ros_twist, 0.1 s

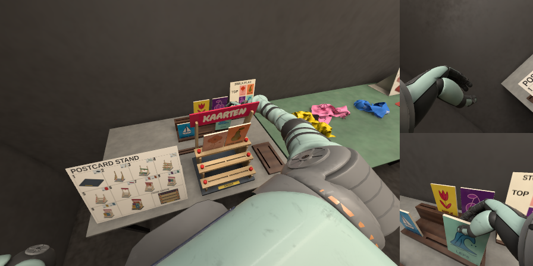R 527 -487 181, 19 68 -71, 97 -26 0, 3, tips 13 30 105, 21 47 105, 5 45 106. L 403 423 442, 49 -14 -86, -83 23 -51, 20, tips 12 -23 105, 20 -56 106, 5 -56 106. Base. Head -30 50. Camera 63 -39 739, 55 -32 -77, -50 -87 0

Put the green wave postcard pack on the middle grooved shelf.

right_twist: {linear: {x: 0.000, y: 0.000, z: 0.000}, angular: {x: 0.00, y: 0.00, z: 0.00}}
right_gripper: {position: 0.000}
right_thumb: {thumb_x: 0.000, thumb_y: 0.000, thumb_z: 0.000}
right_index: {index_x: 0.000, index_y: 0.000, index_z: 0.000}
right_middle: {middle_x: 0.000, middle_y: 0.000, middle_z: 0.000}
left_twist: {linear: {x: 0.000, y: 0.000, z: 0.000}, angular: {x: 0.00, y: 0.00, z: 0.00}}
left_gripper: {position: 0.020}
left_thumb: {thumb_x: 0.000, thumb_y: 0.000, thumb_z: 0.000}
left_index: {index_x: 0.000, index_y: 0.000, index_z: 0.000}
left_middle: {middle_x: 0.000, middle_y: 0.000, middle_z: 0.000}
cmd_vel: {linear: {x: 0.000, y: 0.000}, angular: {z: 0.00}}
head: {pan: 0.00, tilt: 0.00}
